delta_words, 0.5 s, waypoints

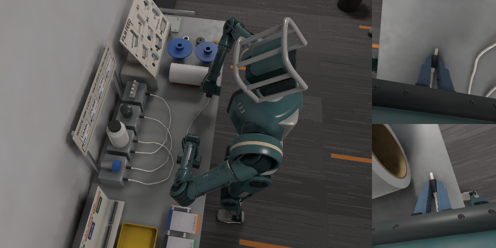R 138 1517 1051, 13 89 44, 96 0 -27, 12. L -1 1516 558, -11 88 -46, -96 2 27, 12. Base. Camera 1532, 0 87 49, 100 0 0

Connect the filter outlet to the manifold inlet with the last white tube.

R left 80 up 56 near 45 tipnear 2 ccw 27 tipleft 3 close 12 L left 40 up 56 away 79 tipaway 5 cw 24 tipleft 2 close 12 B500500500
